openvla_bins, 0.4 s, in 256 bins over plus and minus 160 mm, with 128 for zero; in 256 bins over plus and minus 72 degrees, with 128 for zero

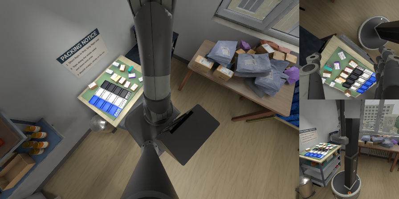R 65 -290 811, 1 37 93, 3 93 -37, 152, tips 0 -92 176, 30 90 178, 0 90 178, -30 90 178. Base. Camera 983, 0 -36 -93

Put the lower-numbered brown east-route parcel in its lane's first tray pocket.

52 107 134 128 118 102 255 128 128 128 128 128 128 128 128 128 128 128 128 128 128 128
